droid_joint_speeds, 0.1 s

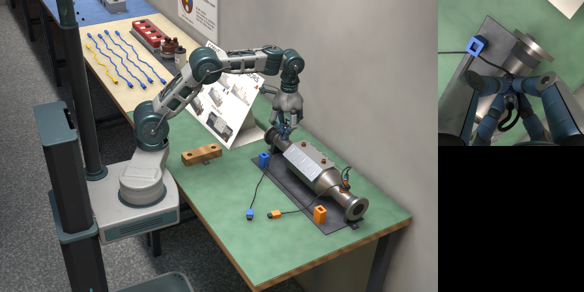R joints -59 71 37 63 -1 80 -6, 611 49 141, 0 0 -100, 100 -7 0, 13, tips 0 -16 157, 16 0 158, 0 15 157, -17 0 157. Torso joints 578. Base. Camera -210 -1246 1118, 33 75 -57, 92 -40 0

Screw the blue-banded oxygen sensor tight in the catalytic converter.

[0.02, -0.03, -0.03, 0.05, 0.03, -0.03, 1.89, 1.00, 0.000, 0.000, 0.000, 0.000, 0.000, 0.000, 0.000, 0.000, 0.000, 0.000, 0.000, 0.000, 0.000, 0.000, 0.000, 0.00]
